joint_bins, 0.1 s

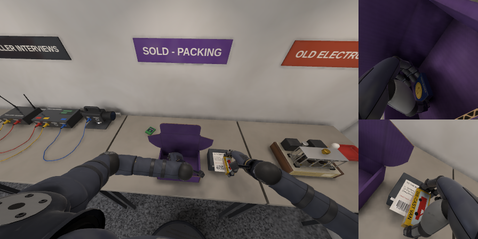R joints 32 54 -60 122 27 -57 61, 459 -150 139, -1 21 -98, 98 17 3, 80, tips 15 -1 124, 21 94 126, 4 95 125, -13 95 122, -27 89 109. L joints 40 25 -87 100 2 -101 79, 441 137 31, -5 42 -91, -99 -16 -3, 49, tips 15 -14 124, 21 -80 126, 4 -77 124, -12 -72 122, -28 -75 109. Torso joints 812. Base. Camera 130 20 728, 70 18 -69, 25 -97 0

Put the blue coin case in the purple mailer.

128 128 128 128 128 128 128 175 128 128 128 128 128 128 128 128 128 128 128 128 128 128 128 128 128 128 128 128 128 128 92 128 134 129 128 124 129 128 126 129 128 128 128 128 128 128 128 128 128 128
